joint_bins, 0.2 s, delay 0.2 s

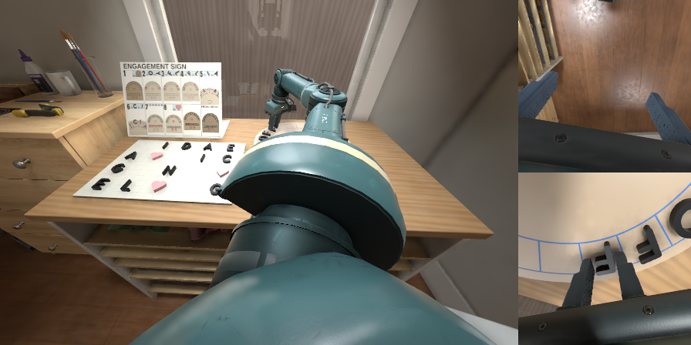R joints 81 97 -80 42 95 -82 -28, 226 -813 843, 17 -8 -98, 45 89 0, 28. L joints 154 34 -120 91 -40 101 -131, 378 175 1136, 0 0 -100, 0 100 0, 110. Torso joints 258. Base. Head -72 40. Camera 56 -81 1196, 24 -73 -64, -95 -31 0

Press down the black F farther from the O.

130 117 134 104 121 125 115 65 128 128 128 128 128 128 128 255 128 128 128 128 128 128
